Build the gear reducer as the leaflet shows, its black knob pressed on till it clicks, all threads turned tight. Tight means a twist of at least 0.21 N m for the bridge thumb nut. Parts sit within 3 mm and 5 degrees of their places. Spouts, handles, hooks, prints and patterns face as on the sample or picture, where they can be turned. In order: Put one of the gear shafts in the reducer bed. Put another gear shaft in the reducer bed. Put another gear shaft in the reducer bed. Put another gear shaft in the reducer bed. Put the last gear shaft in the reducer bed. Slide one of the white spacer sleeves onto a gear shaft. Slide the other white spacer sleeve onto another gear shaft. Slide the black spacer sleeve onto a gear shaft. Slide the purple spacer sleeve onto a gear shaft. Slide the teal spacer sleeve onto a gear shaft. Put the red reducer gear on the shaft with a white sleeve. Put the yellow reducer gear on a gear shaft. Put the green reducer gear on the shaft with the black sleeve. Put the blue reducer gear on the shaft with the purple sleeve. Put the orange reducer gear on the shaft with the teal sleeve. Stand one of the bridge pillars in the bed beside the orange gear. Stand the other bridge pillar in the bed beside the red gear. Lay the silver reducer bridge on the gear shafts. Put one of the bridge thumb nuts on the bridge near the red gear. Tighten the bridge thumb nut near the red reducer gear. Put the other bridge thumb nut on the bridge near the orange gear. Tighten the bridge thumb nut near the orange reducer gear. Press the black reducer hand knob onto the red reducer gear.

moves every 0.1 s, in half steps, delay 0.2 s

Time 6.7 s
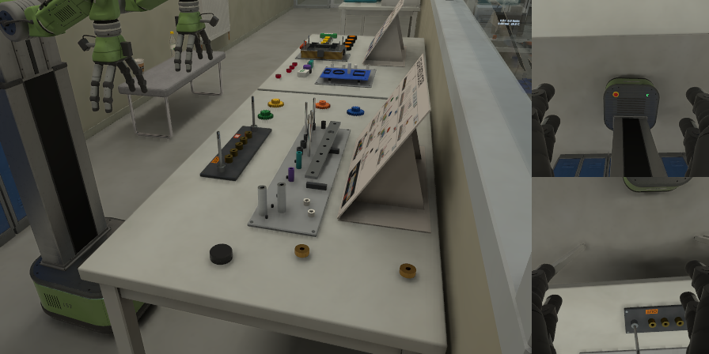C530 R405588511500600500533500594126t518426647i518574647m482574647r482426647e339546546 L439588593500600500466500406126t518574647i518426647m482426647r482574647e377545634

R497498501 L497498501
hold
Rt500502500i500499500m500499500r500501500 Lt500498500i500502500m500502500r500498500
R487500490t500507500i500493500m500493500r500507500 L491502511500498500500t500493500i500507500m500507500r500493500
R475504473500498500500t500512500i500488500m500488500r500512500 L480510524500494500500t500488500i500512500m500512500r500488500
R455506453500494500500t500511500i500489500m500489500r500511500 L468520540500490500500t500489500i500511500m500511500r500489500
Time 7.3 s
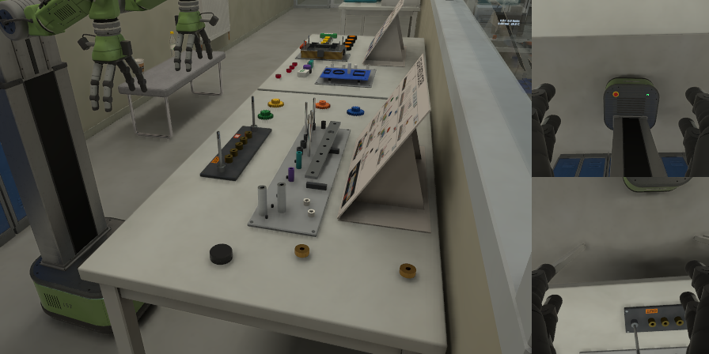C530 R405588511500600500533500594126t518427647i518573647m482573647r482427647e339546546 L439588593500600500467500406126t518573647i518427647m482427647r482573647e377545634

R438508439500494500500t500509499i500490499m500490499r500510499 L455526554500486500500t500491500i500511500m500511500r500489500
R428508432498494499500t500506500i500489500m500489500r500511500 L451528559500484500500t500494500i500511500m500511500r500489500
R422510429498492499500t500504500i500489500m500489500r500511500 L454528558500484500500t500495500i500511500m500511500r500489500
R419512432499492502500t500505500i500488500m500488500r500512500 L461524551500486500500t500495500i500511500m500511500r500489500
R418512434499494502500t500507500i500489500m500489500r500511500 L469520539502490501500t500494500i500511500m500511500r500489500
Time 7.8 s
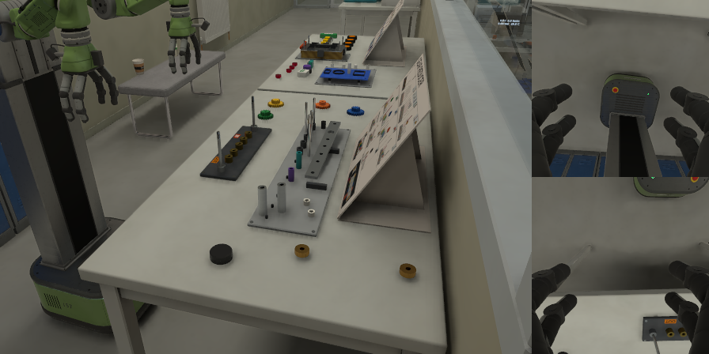C530 R388591494501600501528499596094t518443647i518553647m482553647r482447647e333547544 L428595607500600499479499402094t518557647i518447647m482447647r482553647e362551644

R414512439499494502500t500508500i500489500m500489500r500511500 L479514528502494501500t500492500i500511500m500511500r500489500
R410512441497492501500t500509500i500488500m500488500r500512500 L485510518502496501500t500491500i500512500m500512500r500488500
R408512447497492501500t500509500i500488500m500488500r500512500 L491504511t500491500i500512500m500512500r500488500
R405512452499492502500t500509500i500488500m500488500r500512500 L496500505500498500500t500491500i500512500m500512500r500488500
R407510458499494502500t500508500i500488500m500488500r500512500 Lt500492500i500512500m500512500r500488500
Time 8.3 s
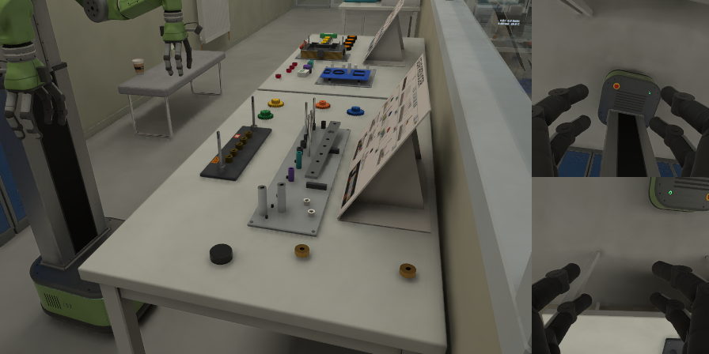C530 R364595476501600500521500598065t518455647i518536647m482536647r482464647e327547542 L423599614500600500485500401065t518545647i518464647m482464647r482536647e356553648

R411508464497494501500t500511500i500488500m500488500r500512500 Lt500489500i500513500m500513500r500487500
R425508472497494501500t500512500i500494500m500494500r500506500 Lt500488500i500511500m500511500r500489500
R439506479499496502500t500512500i500495500m500495500r500505500 Lt500488500i500506500m500506500r500494500
R456504486i500496499m500496499r500504499 Lt500487500i500504500m500504500r500496500
R470502493499498502500t500515495i500476491m500476491r500524491 Lt500496499i500507498m500507498r500493498
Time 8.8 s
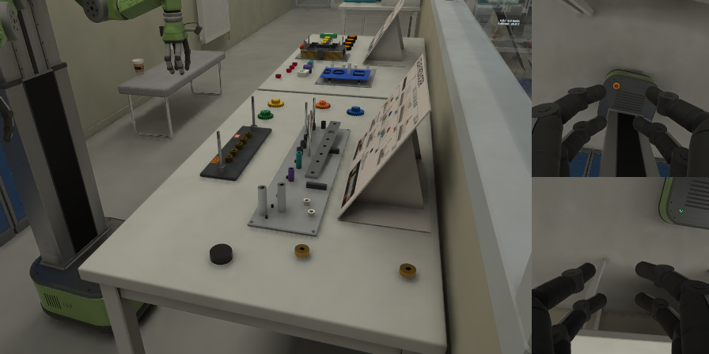C530 R342597467501600500515500599035t518472647i518523647m482523647r482477647e323547540 L423599614500600500486500401033t518528647i518480647m482480647r482520647e356553648

R484500497t500503500i500499500m500499500r500501500 Lt500484494i500526489m500526489r500474489
Rt500501501i500505502m500505502 Lt500496500i500500499m500500499r500500499
Ri500512504m500512504r500488504 Lt500488497i500512495m500512495r500488495
Lt500504503i500487505m500489504r500511504
hold
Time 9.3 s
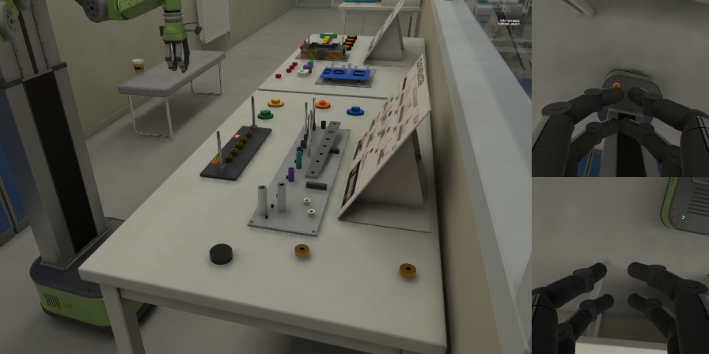C530 R338598465500600500514500599024t518479647i518519647m482519647r482481646e323547540 L423599614500600500486500401007t518514645i518492643m482491643r482509643e356553648

hold
hold
hold
Li500499500
hold
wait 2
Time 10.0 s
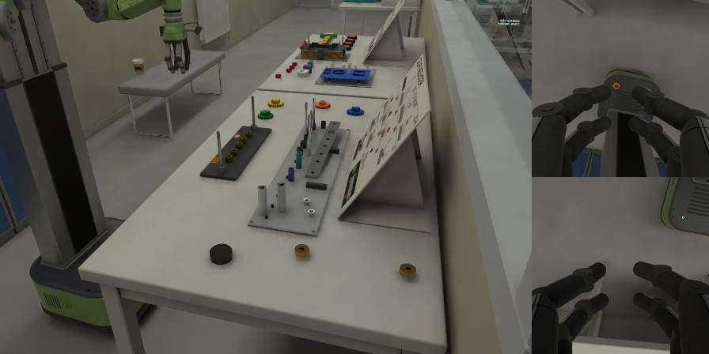C530 R338598465500600500514500599026t518479647i518521647m482521647r482479647e323547540 L423599614500600500486500401020t518518647i518482646m482483646r482517646e356553648

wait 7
R497498503 L498500504
L498500505
R498498504
hold
hold
hold
B503500500
B508501499
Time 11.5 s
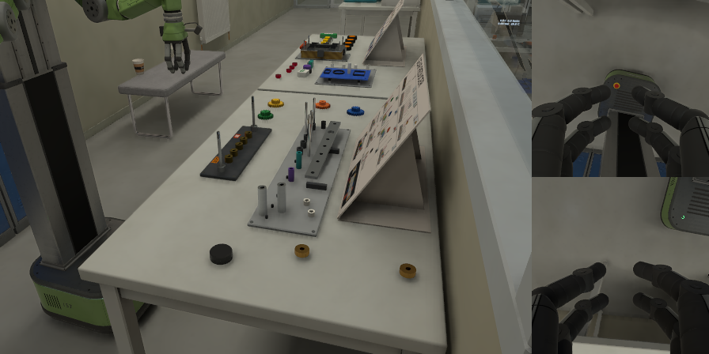C530 R338598466500600500514500599026t518479647i518521647m482521647r482479647e322547540 L422599614500600500486500401020t518518647i518482646m482483646r482517646e355553648

B515502497
R504500500500500500500 B522503496
B529503495
B535504494
B540505493
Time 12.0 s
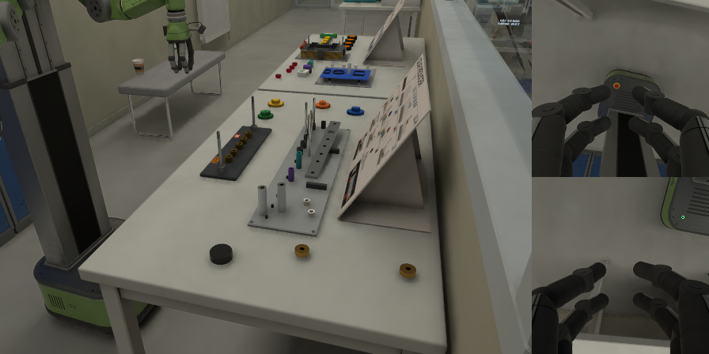C530 R343597464500600500515500599026t518479647i518521647m482521647r482479647e331547538 L429598612501600500485500401020t518518647i518482646m482483646r482517646e365553646

B544505493
B549505492
B553506492
B555507491
B557507490
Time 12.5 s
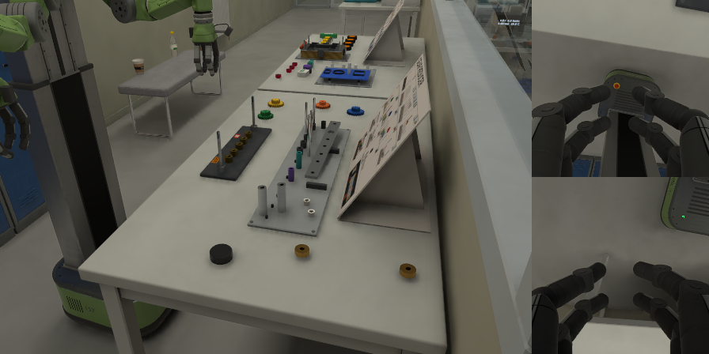C530 R363598457500600500518500598026t518479647i518521647m482521647r482479647e354547532 L453599603500600500482500402020t518518647i518482646m482483646r482517646e391553638

R501498503 B559506490
B559506490
B559507490
B558507491
B556506491
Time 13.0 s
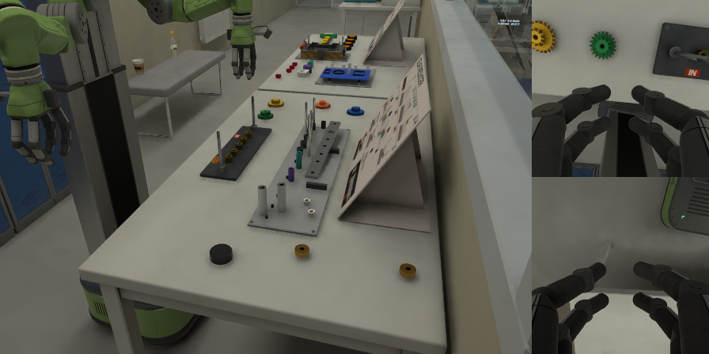C530 R387597449500600500521500598026t518479647i518521647m482521647r482479647e376547525 L482599591500600500479500402020t518518647i518482646m482483646r482517646e417553630

B553506491
B550506492
B546505493
B541505493
B535504494
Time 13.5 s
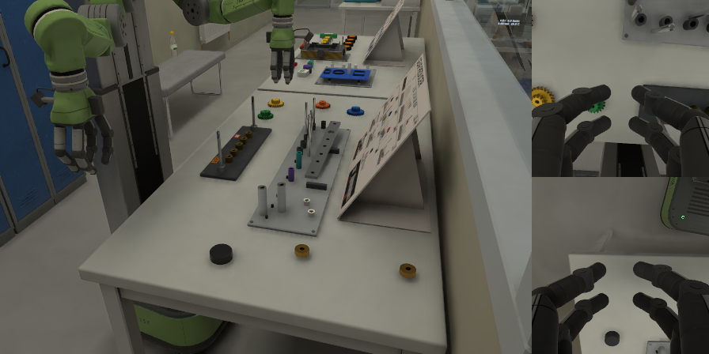C530 R411598439500600500525500597026t518479647i518521647m482521647r482479647e403547515 L511599578500600500476500403020t518518647i518482646m482483646r482517646e447553619

B530504495
B524503496
B517502497
B510501498
hold
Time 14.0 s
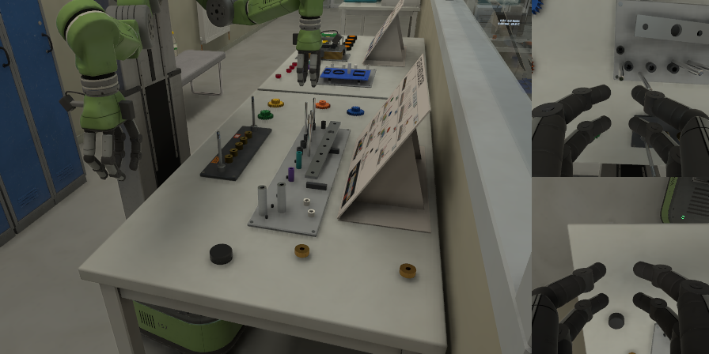C530 R426598433500600500527500596026t518479647i518521647m482521647r482479647e421547509 L529599569500600500473500404020t518518647i518482646m482483646r482517646e467553612

hold
hold
hold
hold
L502504501
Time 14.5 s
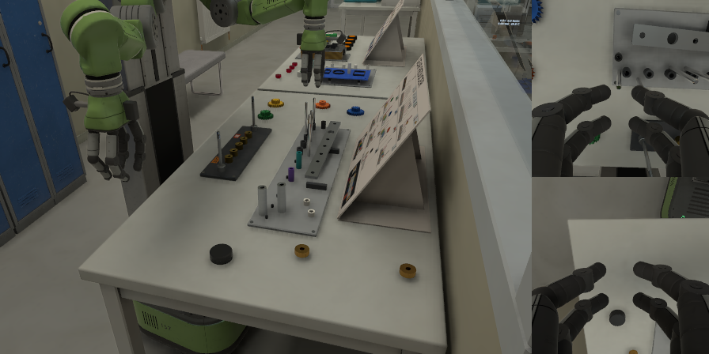C530 R427597433500600500527500596026t518479647i518521647m482521647r482479647e421547508 L530599569500600500473500404020t518518647i518482646m482483646r482517646e468553611

L498512504
L493522506500498500500
L488528508500496500500
L488530508500496500500
L490522507
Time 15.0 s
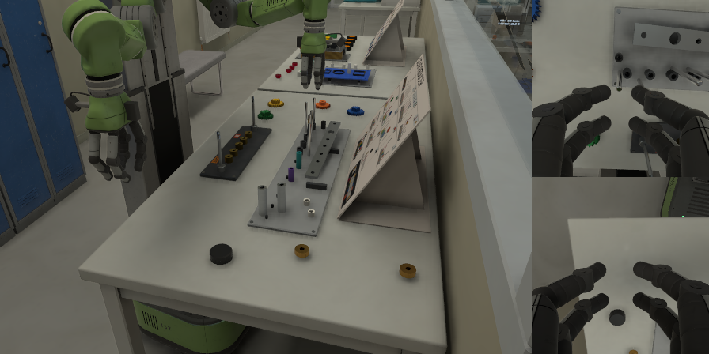C530 R428598432500600500527500596026t518479647i518521647m482521647r482479647e422547508 L530602569500600500474500403020t518518647i518482646m482483646r482517646e467555612

L496514505
L497508503
L499502502500498500500
hold
hold
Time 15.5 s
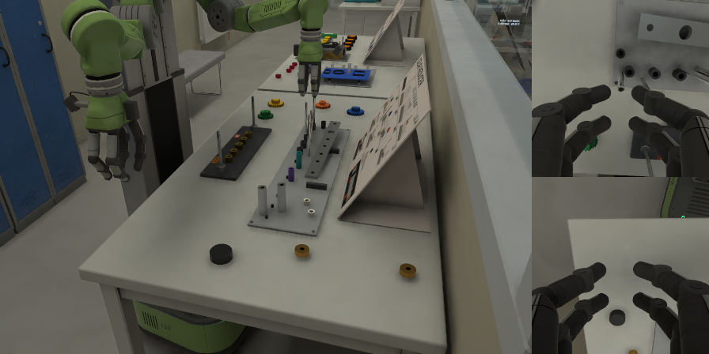C530 R427598432500600500527500596026t518479647i518521647m482521647r482479647e421547508 L528607570500600500476500403020t518518647i518482646m482483646r482517646e465558613

L497508503
L494518504498502499500t500496499i500502500m500502500r500498500
L495524502t500494499i500504500m500504500r500496500
L497526503t500495500i500504500m500504500r500496500
L499520502500500500500t500496500i500504500m500504500r500496500
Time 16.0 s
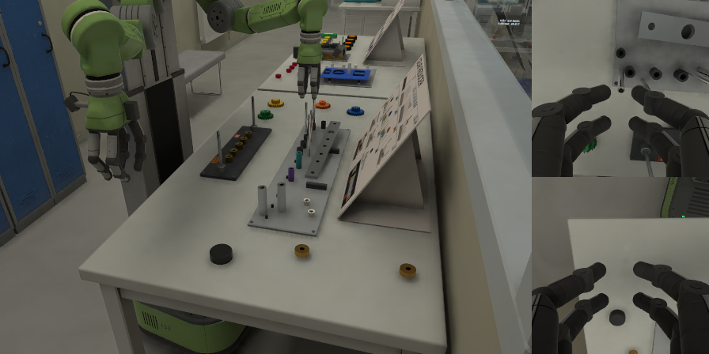C530 R427598432500600500527500596026t518479647i518521647m482521647r482479647e421547508 L527609570500600500476500403019t518518647i518483646m482483646r482517646e465558613

L499514502t500496500i500504500m500504500r500496500
Lt500495500i500504500m500504500r500496500
L499502502t500496500i500505500m500505500r500495500
Lt500501500i500499500m500505500r500495500
Li500500499m500505500r500495500
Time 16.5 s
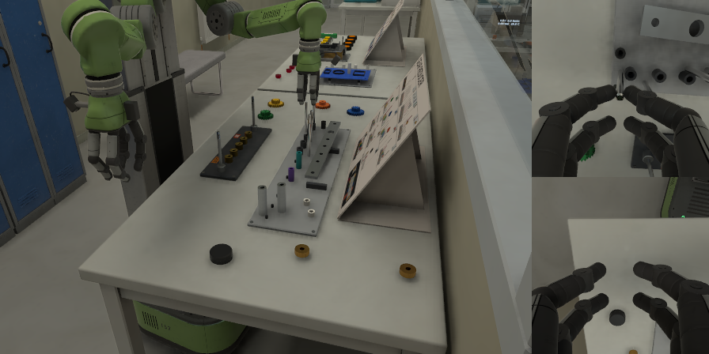C530 R427598432500600500527500596026t518479647i518521647m482521647r482479647e421547508 L527614570500600500476500403006t518510646i518488647m482489646r482511646e464561614

Lt500498499i500502499m500501500r500499500
Lt500494498i500508497m500504497r500496497
Lt500491497i500513496m500509495r500491495
Lt500490496i500515494m500512494r500488494
hold
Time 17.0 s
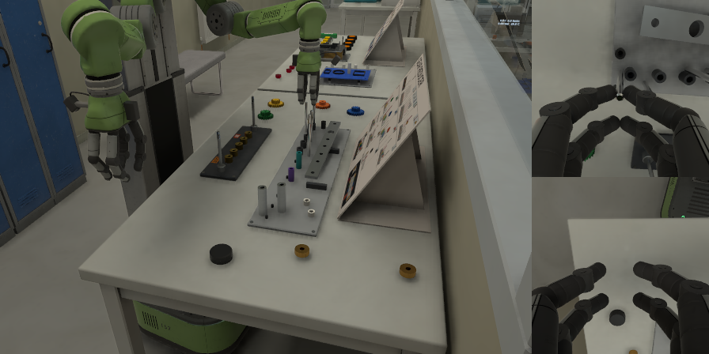C530 R427598432500600500527500596026t518479647i518521647m482521647r482479647e421547508 L527614570500600500476500403005t518509646i518489646m482493646r482507646e464561614

hold
L499476502
L497454501
L495456498500498500500
L490470493500494500500
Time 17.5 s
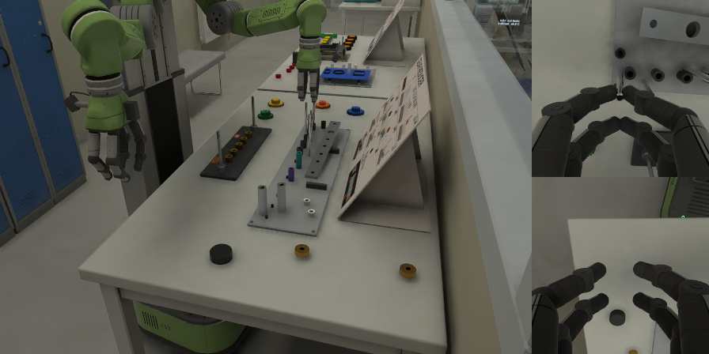C530 R427598432500600500527500596026t518479647i518521647m482521647r482479647e421547508 L527611570500600500476500403003t518509646i518490646m482494645r482506645e464560614

L473484488500488500500
L452492480500484500500
L437498478499480502500
L435498479499478502500
L442498482500480500500
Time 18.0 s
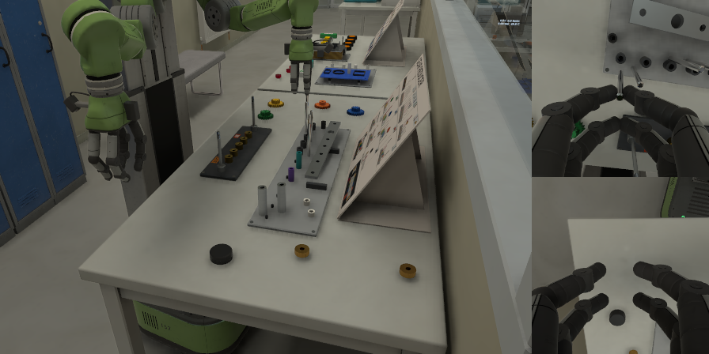C530 R427598432500600500527500596026t518479647i518521647m482521647r482479647e421547508 L518605565500600500488500401003t518509646i518490646m482494645r482506645e462558616

L449498486500484500500
L442498482499480502500
L431498477499476502500
L434498476499478502500
L443500480499480502500
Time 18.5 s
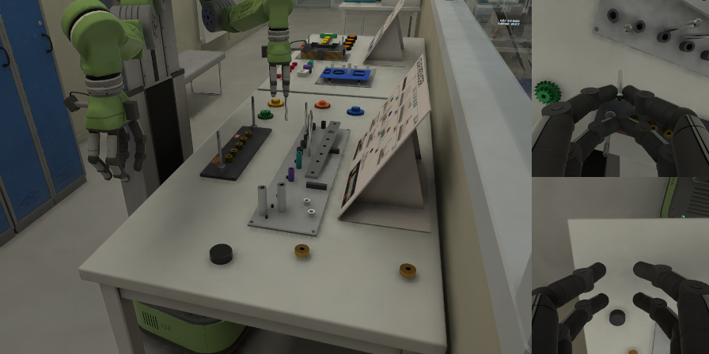C530 R427598432500600500527500596026t518479647i518521647m482521647r482479647e421547508 L503604560501600500505500400003t518509646i518490646m482494645r482506645e459559621

L450498484499482502500
L450498484499484502500
L440502481499480502500
L431504477499478502500
L444506483499482502500
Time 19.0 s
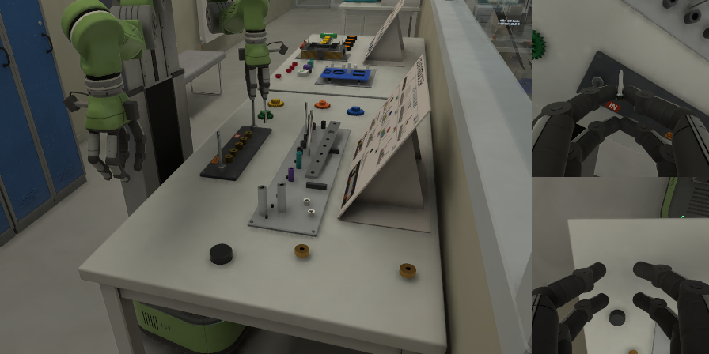C530 R427598432500600500527500596026t518479647i518521647m482521647r482479647e421547508 L487604555500600500523500403003t518509646i518490646m482494645r482506645e461561624

L466510489499488502500
L485510495
L494506499500498500500
L498504504
hold
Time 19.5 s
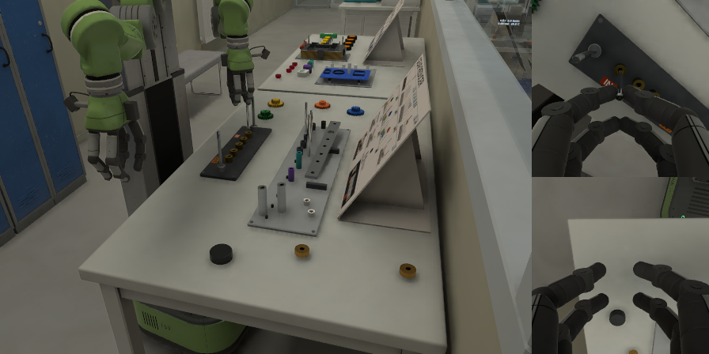C530 R427598432500600500527500596026t518479647i518521647m482521647r482479647e421547508 L477607551500600500535500406003t518509646i518490646m482494645r482506645e463565624

L501498503499500502500
hold
L499500502
hold
L498506499
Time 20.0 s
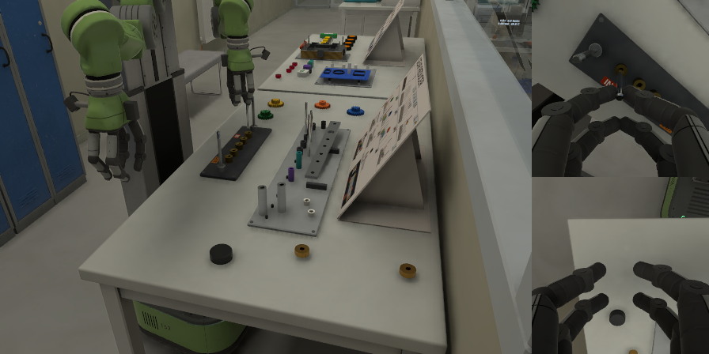C530 R427598432500600500527500596026t518479647i518521647m482521647r482479647e421547508 L477607551499600500535500406003t518509646i518490646m482494645r482506645e463565624

L499512497
L501514498
L499514502
L499514502500502500500
L499514502
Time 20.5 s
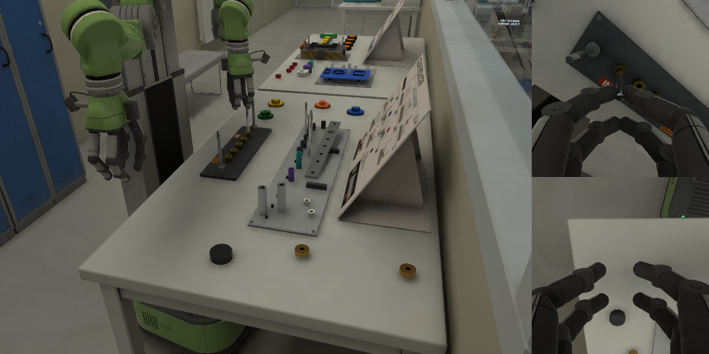C530 R427598432500600500527500596026t518479647i518521647m482521647r482479647e421547508 L477610550499600500535500406003t518509646i518490646m482494645r482506645e463566624

L499514502
L501514503
L501508503
L499502502
hold
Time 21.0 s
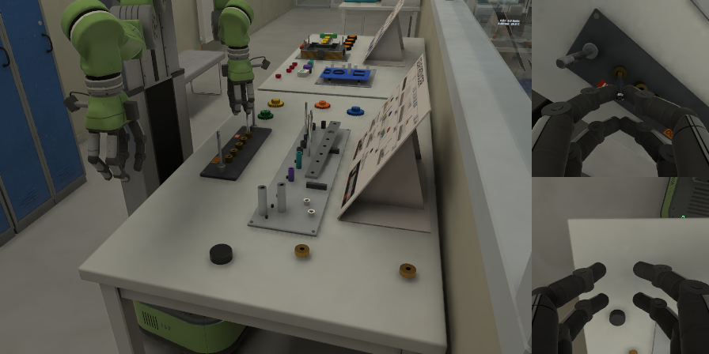C530 R427598432500600500527500596026t518479647i518521647m482521647r482479647e421547508 L477614550499600500534500406003t518509646i518490646m482494645r482506645e463568624

hold
Lt500493497i500511495m500508496r500492496
L501498503t500498499i500504499m500503499r500497499
Lt500501500i500499500m500499500r500501500
Lt500501500i500499500m500499500r500501500
Lt500502500i500498500m500498500r500502500
L499496502t500502500i500498500m500498500r500502500
L499482502t500505500i500494500m500494500r500506500
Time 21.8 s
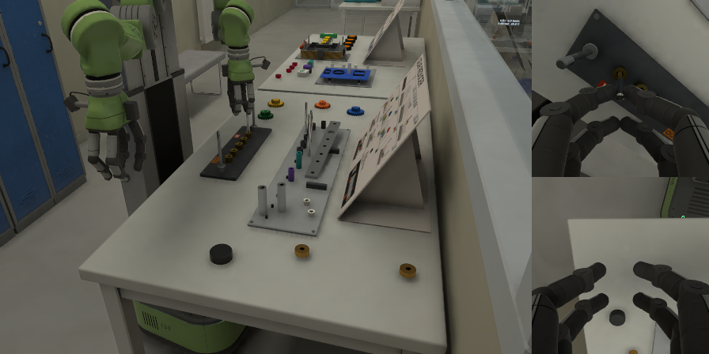C530 R427598432500600500527500596026t518479647i518521647m482521647r482479647e421547508 L477613550499600500534500406007t518511647i518488647m482492646r482508646e463568624

L501466503500498500500t500506500m500491501r500509501
L512452503500492500500t500505500
L524446505500486500500
L534458507500480500500m500497500r500503500
L542476508502476501500
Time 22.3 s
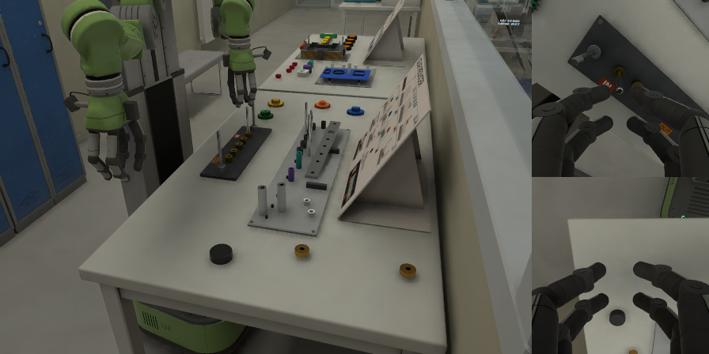C530 R427598432500600500527500596026t518479647i518521647m482521647r482479647e421547508 L480604551499600500540500408019t518517647i518482647m482484646r482516646e463563623

L543492507500476500500m500499500r500501500
L543502507501476498500
L548506506501474498500
L556508508501468498500e500502485
L572512511501460498500e505500480
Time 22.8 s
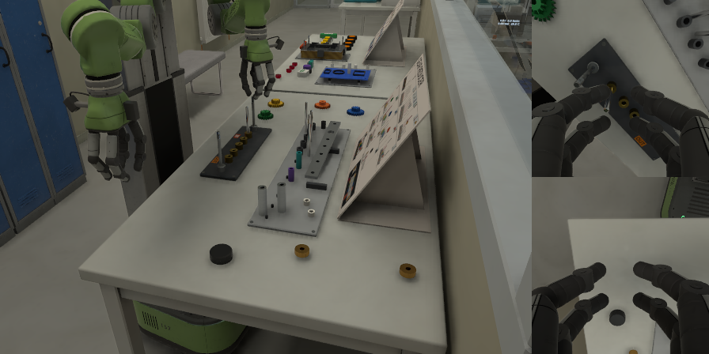C530 R427598432500600500527500596026t518479647i518521647m482521647r482479647e421547508 L490601552499600500558501419020t518518647i518482647m482482646r482518646e462562620

L587514511498452499500e512504473
L589514512498450499500e519508469
L583514511501454498500e523512469
L570512510501460498500
L558508509501468498500
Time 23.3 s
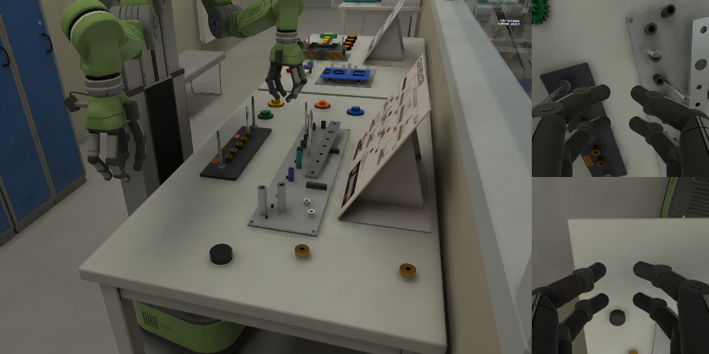C530 R427598432500600500527500596026t518479647i518521647m482521647r482479647e421547508 L512605554499600500586501449020t518518647i518482647m482482646r482518646e465563613

L539504507499478497500
L522502506499486497500
hold
hold
L499500502
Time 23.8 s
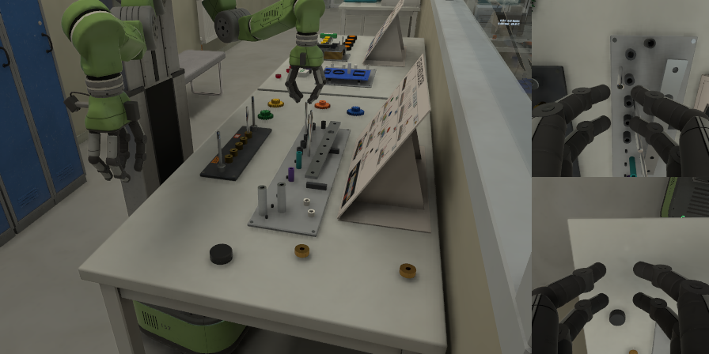C530 R427598432500600500527500596026t518479647i518521647m482521647r482479647e421548508 L524607556500600500595500470020t518518647i518482647m482482646r482518646e471565608

hold
L499500502
L497508501
L497518501t500497500i500503500m500502500r500498500
L499524502t500495500i500505500m500505500r500495500
L499526502t500495500i500505500
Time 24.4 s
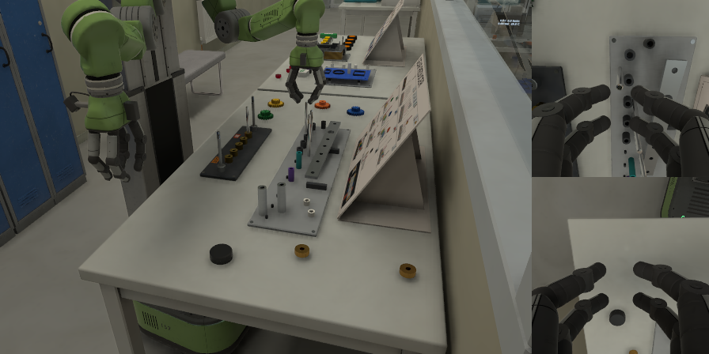C530 R427598432500600500527500596026t518479647i518521647m482521647r482479647e421548508 L524608556500600500595500470020t518518647i518482647m482482646r482518646e471566608

L499520502t500495500i500506500m500505500r500495500
L498514504t500495500i500506500m500505500r500495500
L498508504t500495500i500506500m500505500r500495500
Lt500499500i500501500m500505500r500495500
Lm500505500r500495500
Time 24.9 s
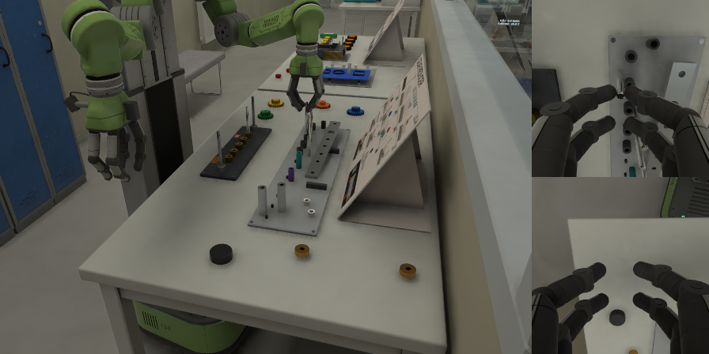C530 R427598432500600500527500596026t518479647i518521647m482521647r482479647e421548508 L524614556500600500595500470006t518511647i518488647m482488647r482512647e470568608

Lm500505500r500495500
Lt500495498i500508497m500503498r500497498
Lt500491497i500513495m500508496r500492496
Lt500489495i500516493m500512493r500488493
hold
Lt500489495
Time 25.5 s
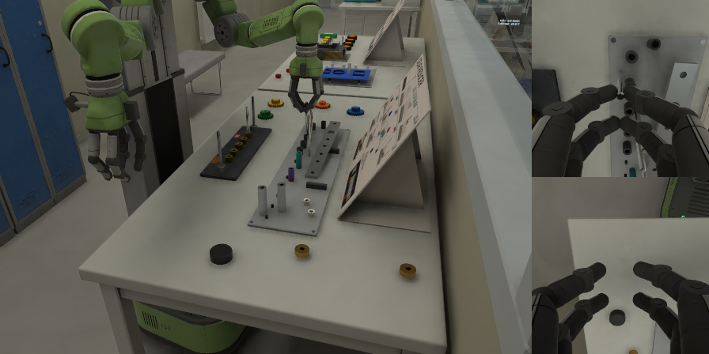C530 R427598432500600500527500596026t518479647i518521647m482521647r482479647e421548508 L524614556500600500595500470003t518509647i518490647m482494646r482506646e470569609

Lt500490496i500516493
L499498502
L497490501502498501500
L494482499502496501500
L480478495500488500500
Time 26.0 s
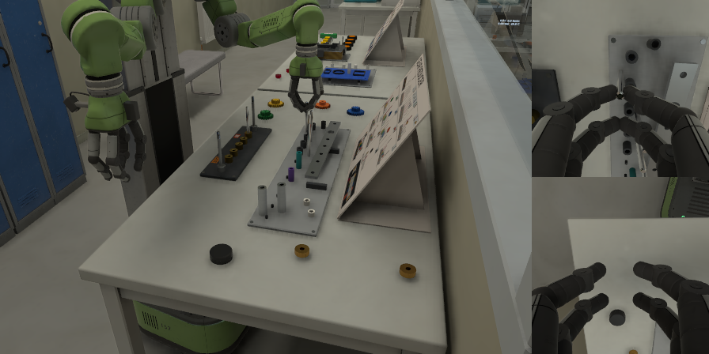C530 R427598432500600500527500596026t518479647i518521647m482521647r482479647e421548508 L524614556500600500595500470003t518509647i518490647m482494645r482506645e470569609

L469476490500478500500
L460480486500472500500
L454486485500470500500
L456492486500472500500
L460494486500472500500
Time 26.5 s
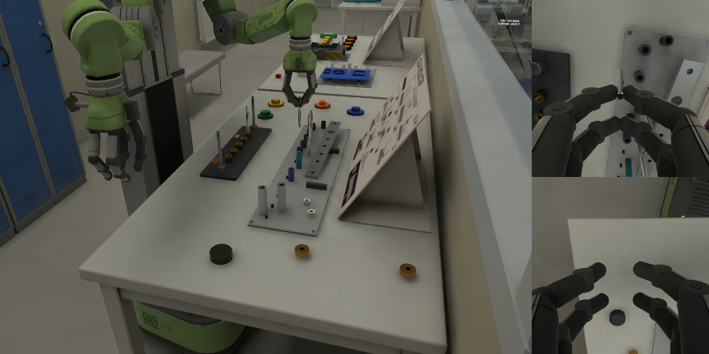C530 R427598432500600500527500596026t518479647i518521647m482521647r482479647e421548508 L518609553500600501599500485003t518509647i518490647m482494645r482506645e469567609

L453492483499466502500e491494509
L443492480499460502500e491488509
Re500500500 L439492479500458500500e491488509
L439494479498458499500e496496505
L448494483497464501500e496496505
